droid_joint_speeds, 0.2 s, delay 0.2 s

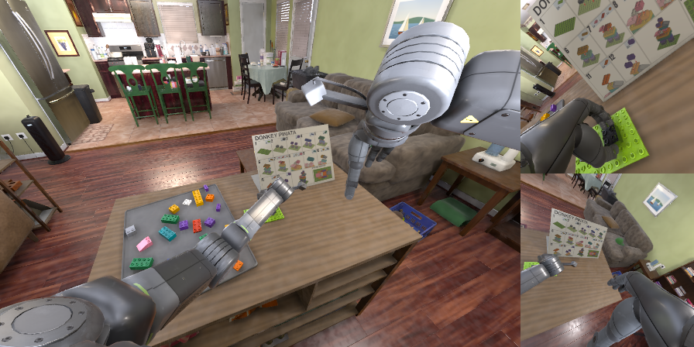R joints 114 18 -83 102 -101 96 -97, 437 6 427, 0 0 -100, 100 0 0, 96, tips 15 -12 123, 21 106 124, 4 106 125, -13 107 122, -28 104 102. L joints 45 6 -20 53 -14 -76 62, 638 259 28, 0 0 -100, -68 -73 0, 31, tips 14 -21 124, 24 -66 126, 7 -68 125, -10 -43 56, -22 -42 51. Torso joints 373. Base. Camera 73 38 661, 73 35 -59, 43 -90 0

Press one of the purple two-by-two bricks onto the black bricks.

[0.00, 0.00, 0.00, 0.00, 0.00, 0.00, 0.00, 0.00, 0.000, 0.000, 0.000, 0.000, 0.000, 0.000, 0.000, 0.000, 0.000, 0.000, 0.000, 0.000, 0.000, 0.000, 0.000, -0.27, 0.27, 0.13, 0.73, 0.14, -0.34, -0.25, 0.44, 0.002, 0.011, 0.000, 0.000, -0.020, 0.000, 0.000, -0.017, 0.000, 0.000, 0.003, 0.018, -0.001, 0.006, 0.019, 0.000, 0.000, 0.000, 0.00]
